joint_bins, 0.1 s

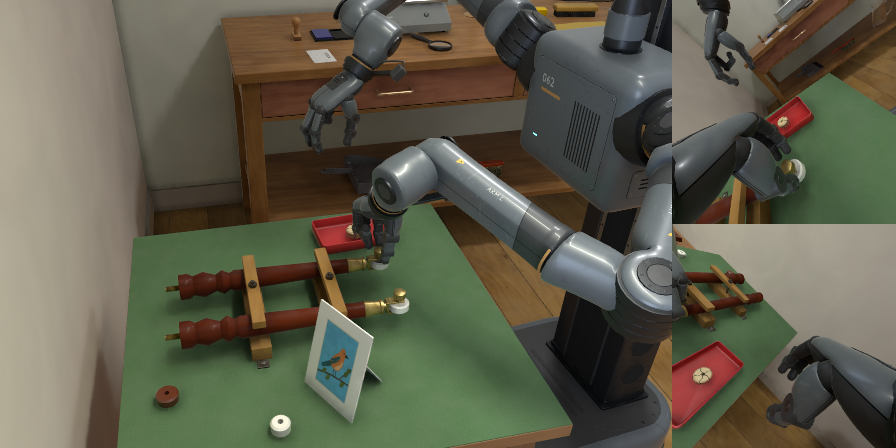R joints 115 104 -111 125 -98 51 -138, 488 -234 851, 1 0 -100, 100 10 1, 47, tips 16 15 124, 26 79 125, 6 79 125, -13 40 67. L joints 51 54 -47 119 90 -68 -22, 485 27 770, 0 0 -100, -2 100 0, 31, tips 17 -22 124, 26 -70 124, 6 -70 124, -13 -40 66. Torso joints 449. Base. Camera 844 870 1422, -26 -79 -55, -95 31 0

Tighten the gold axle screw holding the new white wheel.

128 128 128 128 128 128 128 126 128 128 128 128 128 128 128 128 128 128 128 128 128 128 128 128 128 128 128 45 128 124 128 127 133 128 128 132 128 128 128 128 128 128 128 128
